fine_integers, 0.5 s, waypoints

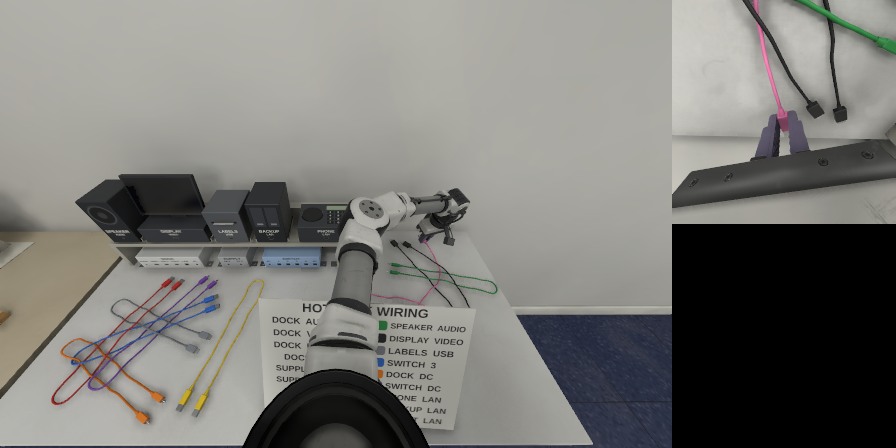R 838 -337 49, 23 7 -97, -31 95 0, 13. Base. Head 0 43. Camera 253 0 674, 73 0 -68, 0 -100 0
83798,-33734,4900,-4621,28589,509,1302,0,0,0,-13,7507

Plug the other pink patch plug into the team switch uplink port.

76048,-25902,10614,-3497,28801,312,0,-9,4,1,-14,7501
